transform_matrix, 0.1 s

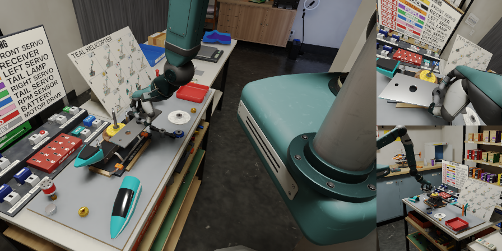R 383 386 164, -11 18 -98, 85 52 0, 10, tips 19 29 107, 18 63 109, 7 45 62. Base. Camera -188 359 604, 76 -17 -63, -18 -98 5
matrix: -0.513 0.851 -0.111 0.383 0.833 0.525 0.176 0.386 0.208 -0.002 -0.978 0.164; gripper: 0.010; thumb: 0.019 0.029 0.107; index: 0.018 0.063 0.109; middle: 0.007 0.045 0.062
base: 0.000 0.000 0.000

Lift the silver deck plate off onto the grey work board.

matrix: -0.498 0.860 -0.108 0.369 0.842 0.510 0.178 0.355 0.208 -0.002 -0.978 0.112; gripper: 0.000; thumb: 0.019 0.045 0.098; index: 0.022 0.043 0.096
